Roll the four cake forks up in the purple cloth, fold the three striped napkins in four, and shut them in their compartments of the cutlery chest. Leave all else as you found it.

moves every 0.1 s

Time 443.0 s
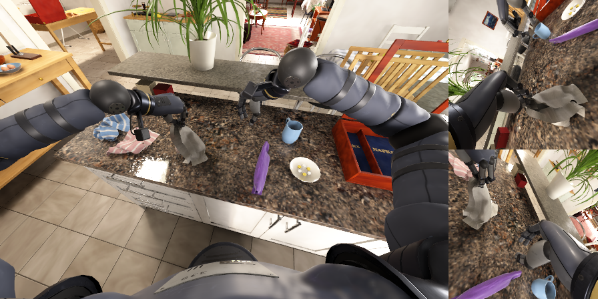C552 R520584350500600499448500585024t515527624i523567625m506567625r490540566l479539559e607560307 L461591354499593537413517453000t517461625i527451625m506455623r490457556l478459551e376558280 E494552

L493509508497502500500
L493509508496502500500
L494509508496502500500
L494509508496502501500
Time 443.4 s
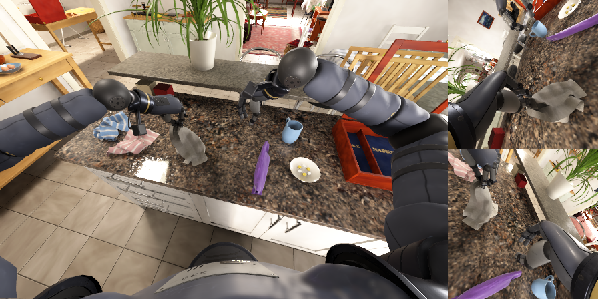C552 R520584350500600499448500585024t515527624i523567625m506567625r490540566l479539559e607560307 L459595358500595531412515455000t517461625i527451625m506455623r490457556l478459551e377560281 E494552

L493509508496502501500
L493509508496502500500
L493509507496502500500
L493509508496502500500e504500505
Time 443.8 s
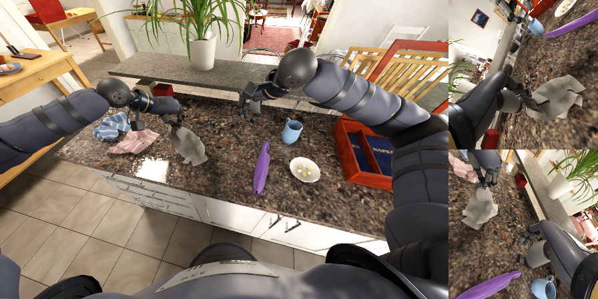C552 R520584350500600499448500585024t515527624i523567625m506567625r490540566l479539559e607560307 L456600361500597525410512457000t517461625i527451625m506455623r490457556l478459551e379561283 E494552

L493508508496502500500
L493508508497502500500
L493509508497502500500
L493509508496502500500
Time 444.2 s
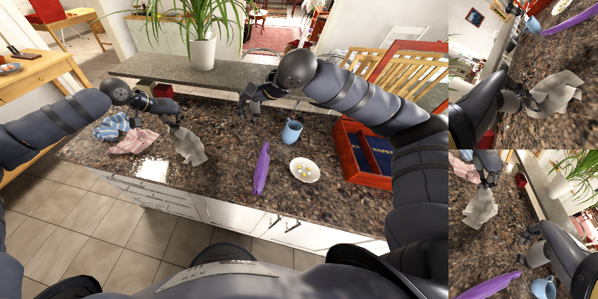C552 R520585350500600499448500585024t515527624i523567625m506567625r490540566l479539559e607561307 L453604364501598520409509460000t517461625i527451625m506455623r490457556l478459551e380562285 E494552

L493509508496502500500
L493509508496502500500
L493509508496502501500
L493509508496502500500
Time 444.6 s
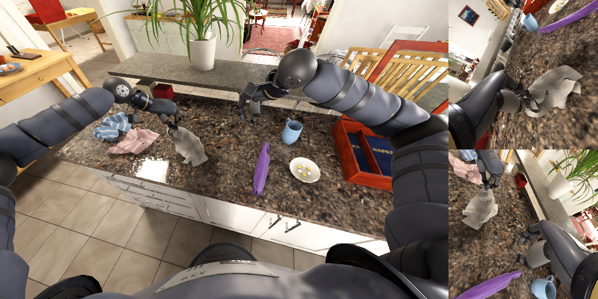C552 R520585350500600499448500585024t515527624i523567625m506567625r490540566l479539559e607561307 L450608367501599514408506462000t517461625i527451625m506455623r490457556l478459551e383564288 E494552

L494509508496502500500
L493509508497502500500
L493509508497502500500
L493509508496502500500
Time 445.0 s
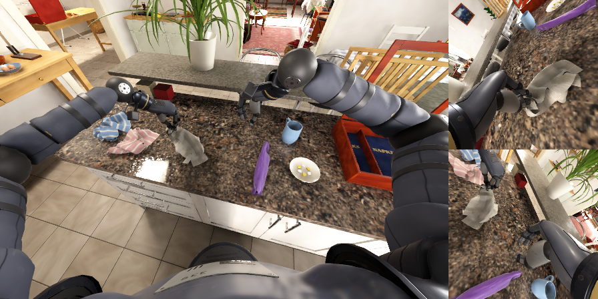C552 R520585350500600499448500585024t515527624i523567625m506567625r490540566l479539559e607561307 L447612371502600508407505465000t517461625i527451625m506455623r490457556l478459551e387566291 E494552

L494509508496502501500
L494509508496502501500
L494509507497502500500
L494507506497502500500
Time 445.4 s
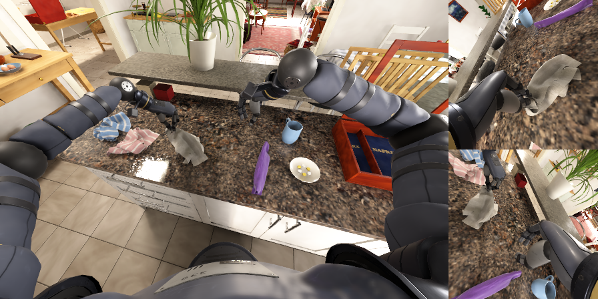C552 R520585350500600499448500585024t515527624i523567625m506567625r490540566l479539559e607561307 L444616374502600503405502468000t517461625i527451625m506455623r490457556l478459551e391567295 E494552

L496505504
L498502502
L500500501500500500500
L500499500
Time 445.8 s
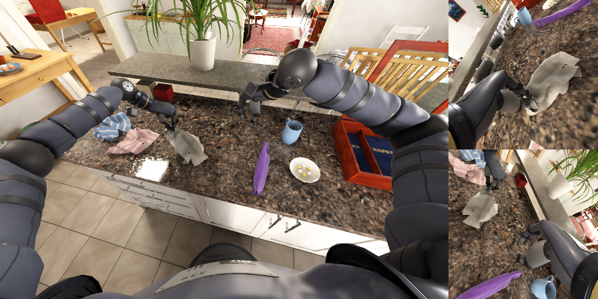C552 R520585350500600499448500585024t515527624i523567625m506567625r490540566l479539559e607561307 L443617375502600501405502469000t517461625i527451625m506455623r490457556l478459551e393568296 E494552

hold
R499501500t500495500i500505500m500505500
R494503499500502500500t500494500m500506500
R488507499500505500500
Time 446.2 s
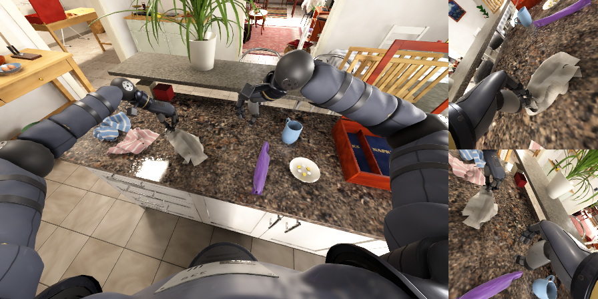C552 R518586350500600499450500587033t515523624i523571625m506571625r490540566l479539559e606561308 L443617375502600501405502469000t517461625i527451625m506455623r490457556l478459551e393568296 E494552

R481512498501508500500
R476515498501510500500
R473516497501511500500
R473516498500511500500
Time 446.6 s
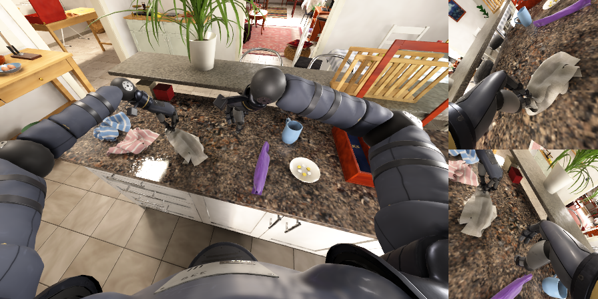C552 R508592349500600501463499593036t515522624i524572625m506573625r490540566l479539559e597564313 L443617375502600501405502469000t517461625i527451625m506455623r490457556l478459551e393568296 E494552

R473516498500511500500e469504515
R473517497501512499500
R473516497501511500500
R473516497501511500500
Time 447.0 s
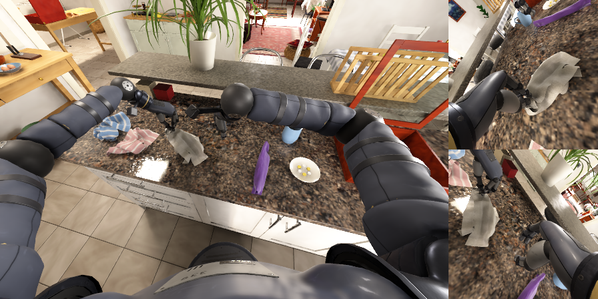C552 R496599349500600501480499598036t515521624i524572625m506573625r490540566l479539559e583566319 L443617375502600501405502469000t517461625i527451625m506455623r490457556l478459551e393568296 E494552

R474516497501511500500
R474516497501511500500
R473516498500511500500
R473516498500511500500
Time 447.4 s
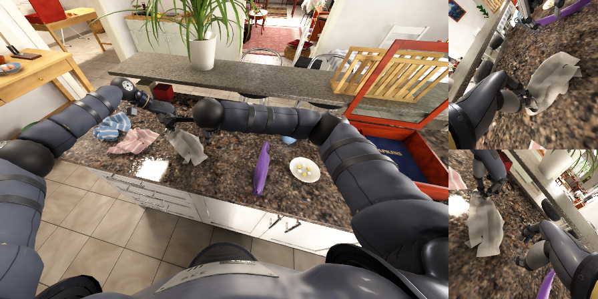C552 R485606348500600502497498600036t515521624i524572625m506573625r490540566l479539559e568571323 L443617375502600501405502469000t517461625i527451625m506455623r490457556l478459551e393568296 E494552

R473516497501511500500
R474517497501511500500e464506500
R475518497501511500500
R478520498501510500500
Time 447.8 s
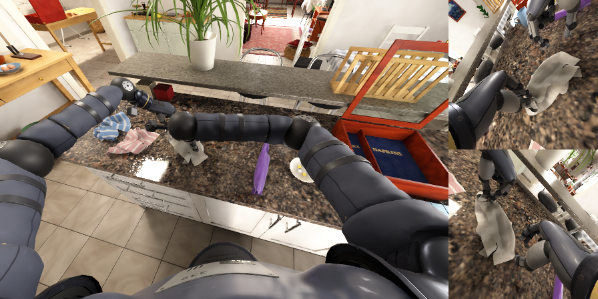C552 R474614347501600503513497599036t515521624i524572625m506573625r490540566l479539559e553574323 L443617375502600501405502469000t517461625i527451625m506455623r490457556l478459551e393568296 E494552

R486525499500507500500
R493528499
R498524500 L501500500
R501518500
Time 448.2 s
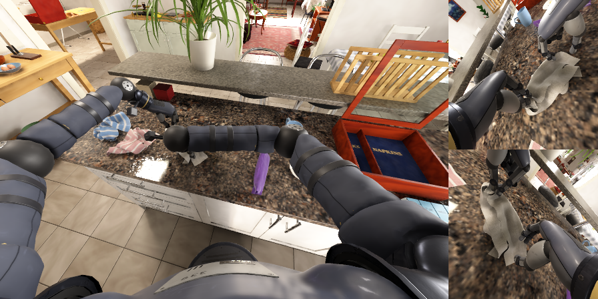C552 R471624347501600503517497598036t515521624i524572625m506573625r490540566l479539559e547580320 L443617375502600501405502469000t517461625i527451625m506455623r490457556l478459551e393568296 E494552

R501509500
hold
hold
R500501500
R500503500
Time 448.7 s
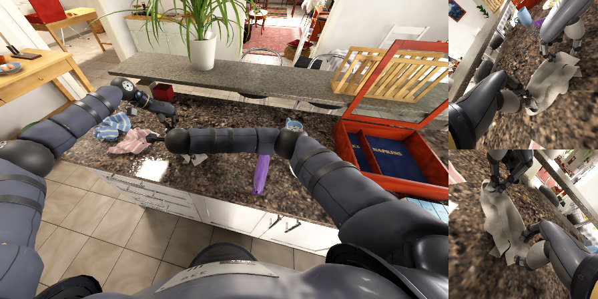C552 R471626347501600503517497598036t515521624i524572625m506573625r490540566l479539559e547581320 L443617375502600501405502469000t517461625i527451625m506455623r490457556l478459551e393568296 E494552

R500505500
R500506500
R500507499501500500500
R500507499e501500500
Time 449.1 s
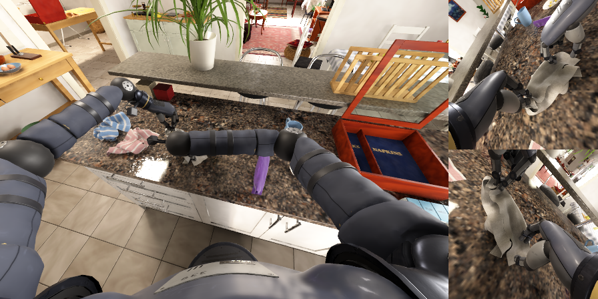C552 R471629347501600503517497598036t515521624i524572625m506573625r490540566l479539559e547583319 L443617375502600501405502469000t517461625i527451625m506455623r490457556l478459551e393568296 E494552

R500507499
R501507500
R501508500
R500507500
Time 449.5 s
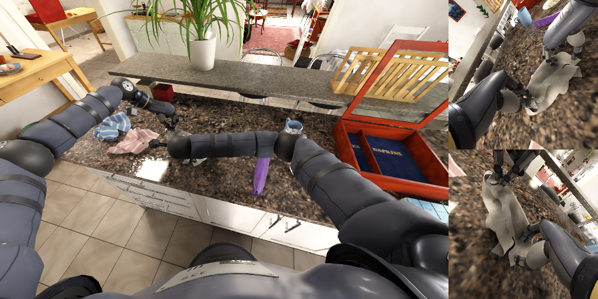C552 R471632347501600503517497598036t515521624i524572625m506573625r490540566l479539559e547583319 L443617375502600501405502469000t517461625i527451625m506455623r490457556l478459551e393568296 E494552

R500505500
R500503500
R500502500
hold
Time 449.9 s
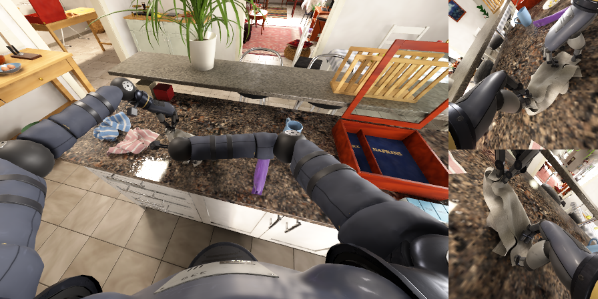C552 R471634347501600503517497598036t515521624i524572625m506573625r490540566l479539559e547584319 L443617375502600501405502469000t517461625i527451625m506455623r490457556l478459551e393568296 E494552

hold
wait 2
R501502500
R501503500
Rt500500501
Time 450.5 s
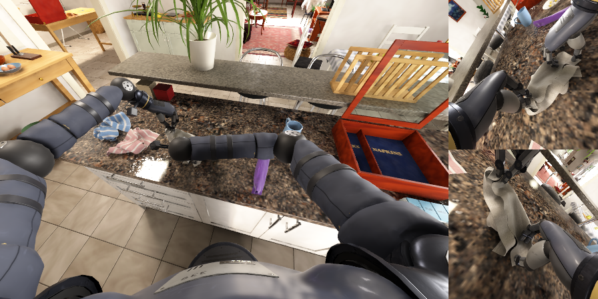C552 R471634347500600503517497598035t515522624i524572625m506573625r490540566l479539559e547584319 L443617375502600501405502469000t517461625i527451625m506455623r490457556l478459551e393568296 E494552

R500504500t500499501
hold
R501505501
R501505501
hold
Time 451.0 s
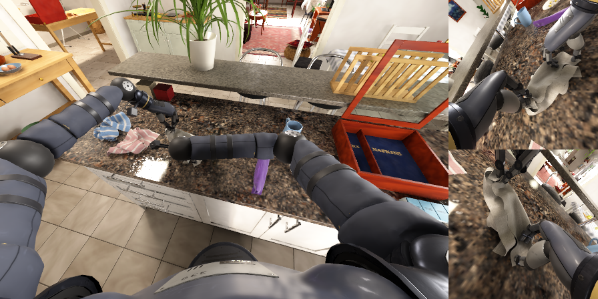C552 R471634347500600503517497598035t514522624i524572625m506573625r490540566l479539559e547584319 L443617375502600501405502469000t517461625i527451625m506455623r490457556l478459551e393568296 E494552

Rt501499500
hold
hold
Rt501504500i500496500m500495500
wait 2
Rt500504500i500496500m500495500
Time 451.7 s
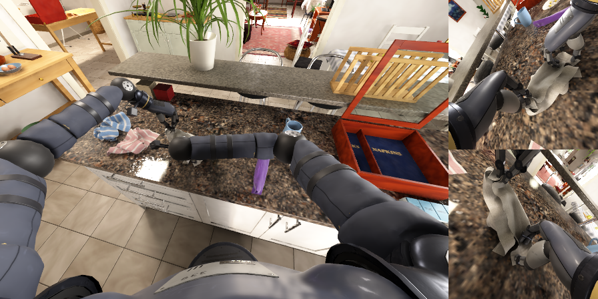C551 R471634347500600503517497598030t515523624i523568625m506568625r490540566l479539559e547584319 L443617375502600501405502469000t517461625i527451625m506455623r490457556l478459551e393568296 E494552

Rt500504500m500495500
Ri500496500m500495500
Rt501504500i500496500m500495500
Rt501505500i500496500m500495500
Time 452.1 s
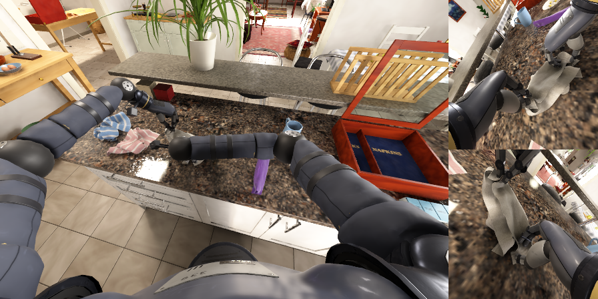C552 R470634347500600503517497598022t514526624i524564625m506562625r490540566l479539559e547584319 L443617375502600501405502469000t517461625i527451625m506455623r490457556l478459551e393568296 E494552

R501504500i500496500m500495500
Rt500505500i500496500m500495500
Rt500505500i500496500m500495500
R501505501i500496500m500495500
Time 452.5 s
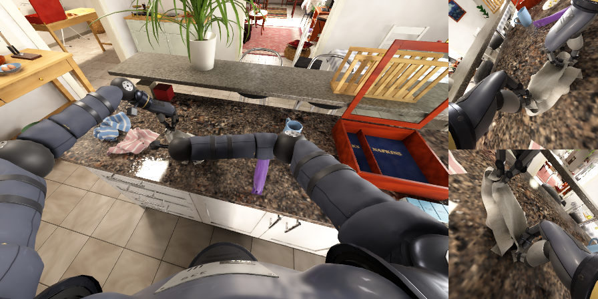C552 R470634347500600503517497598012t515531624i524559625m506556625r490540566l479539559e547584319 L443617375502600501405502469000t517461625i527451625m506455623r490457556l478459551e393568296 E494552

Rt500505500i500495500m500495500
Rt501505500i500495500m500495500
Ri500495500m500495500
Rt501505500i500495500m500495500
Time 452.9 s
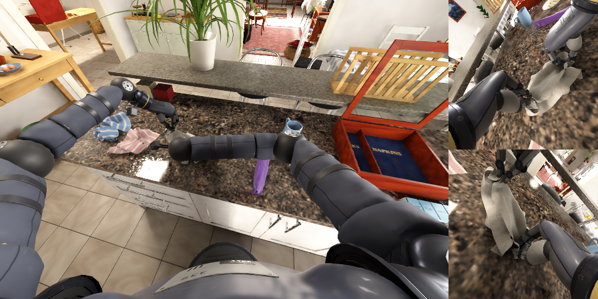C552 R470634347500600503517497598002t515536624i524554626m506550626r490540566l479539559e547584319 L443617375502600501405502469000t517461625i527451625m506455623r490457556l478459551e393568296 E494552

Rt500504500i500495500
Rt500504500i500494499
Rt500505500
Rt500506500
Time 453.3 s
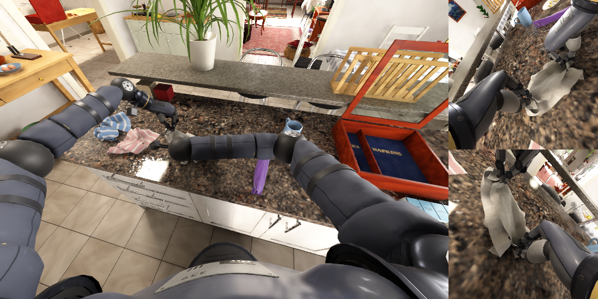C552 R470634347500600503517497598000t514538625i525550626m507548626r490540566l479539559e547584319 L443617375502600501405502469000t517461625i527451625m506455623r490457556l478459551e393568296 E494552

R501504501t501504499m500498499
Rt501509497i498494498m499495498r500500498l500501499
R501505501t502513495i497492497m499493496r500500497l501500497
hold
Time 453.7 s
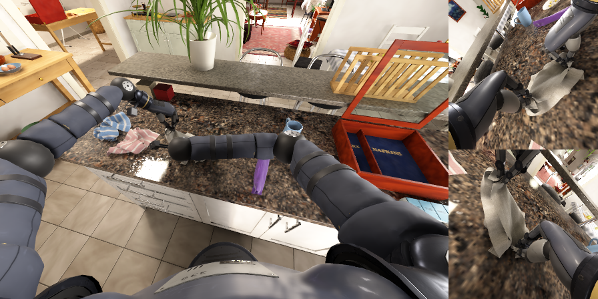C552 R470634347500600503517497598000t514538625i525549625m506546625r490540564l479539558e547584319 L443617375502600501405502469000t517461625i527451625m506455623r490457556l478459551e393568296 E494552

Rm499495497r500500497l501500497
Rr500500497l500500497
hold
Rr500500497l500500498
Rr500500497l500501498
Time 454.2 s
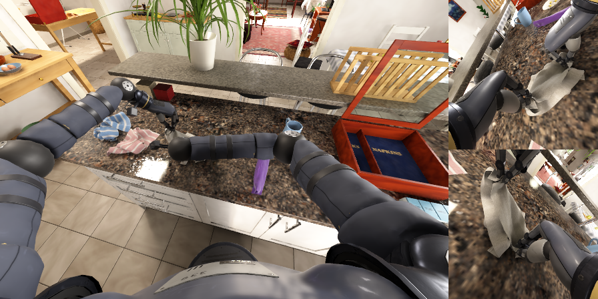C552 R470634347500600503517497598000t514539625i525549625m506546625r491540560l479539554e547584319 L443617375502600501405502469000t517461625i527451625m506455623r490457556l478459551e393568296 E494552

hold
Rr499501498l500501498
Rr499501498
Rl500501499
Rr500501499
R501505500l500501499
Rr500502499
hold
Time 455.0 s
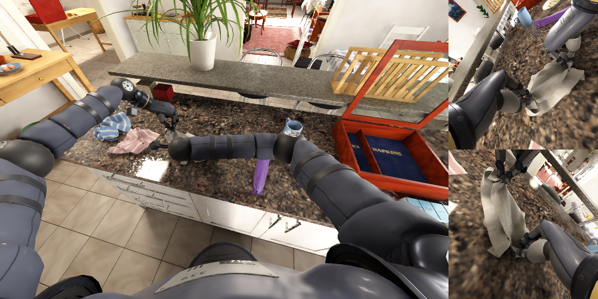C552 R470634347500600503517497598000t514539625i525549625m506546625r490543556l478541551e547584319 L443617375502600501405502469000t517461625i527451625m506455623r490457556l478459551e393568296 E494552

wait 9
Rt503520493i496490496m499492496r500500501l500500501
Rt504528488i494486494m499488493
Rt505530486i494485493m499488492
R502504501r500500499
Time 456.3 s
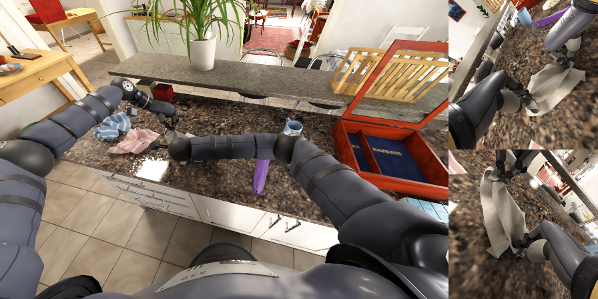C552 R470634347500600503517497598000t514541624i526547625m505545625r490543557l478541551e547585319 L443617375502600501405502469000t517461625i527451625m506455623r490457556l478459551e393568296 E494552

R502503501i493487494
R501502501i493486493l500500499
R501500499t504527487i494484493
R502498498
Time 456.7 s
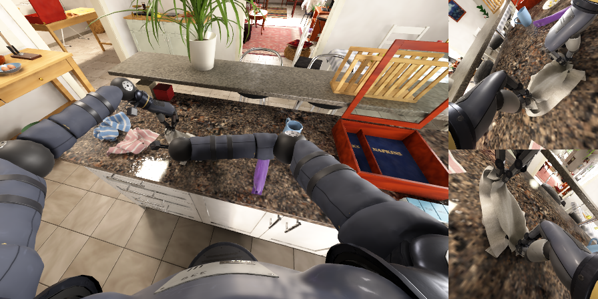C552 R471634346501600503517497598000t516544623i525547625m506545624r490543556l478541551e547585319 L443617375502600501405502469000t517461625i527451625m506455623r490457556l478459551e393568296 E494552

R502496497
R502494497i494488494
R502492497
R502491497r500501500
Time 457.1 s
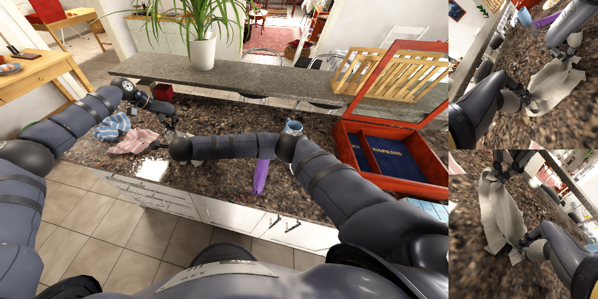C552 R472632345501600503517497598000t515544623i523548625m506545624r490543556l478541551e548584319 L443617375502600501405502469000t517461625i527451625m506455623r490457556l478459551e393568296 E494552

R502489497i495485493
R502487497
R502485497t501513495i498494497m499498497l501500501
R502485497t500503499i498501500m500502499r500499501
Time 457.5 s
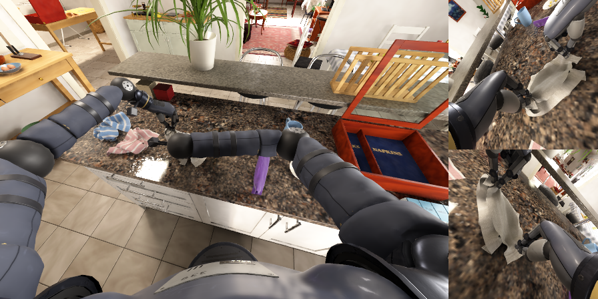C552 R473626344501600503517496598000t516545623i525547625m506546624r490543556l478541551e549582320 L443617375502600501405502469000t517461625i527451625m506455623r490457556l478459551e393568296 E494552

R501490498t500501499i498502500m499503500
Rt501503498i499498499m499500500r499500499l500501499
Rt501500499i500499499m499501500r499500500l501500500
Rr500500501l501499502
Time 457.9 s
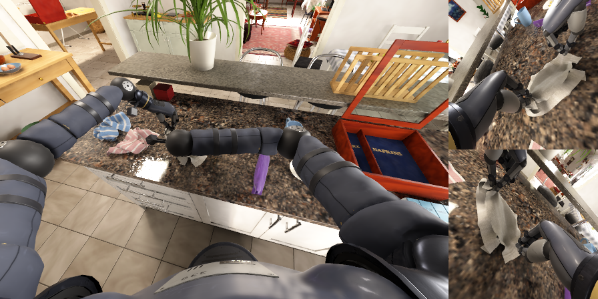C552 R473624343501600503517497598000t516544622i525551625m505549625r490543556l478542551e549581320 L443617375502600501405502469000t517461625i527451625m506455623r490457556l478459551e393568296 E494552

Rt500499500i500499500l500499501
R500500500500499500500t500493501i501505501m500507502r500499504l500500501
R500501501t500480502i501517502m500519502l501499505
R500501502500498500500t500473501i500521500m500522501r500498506l500499504
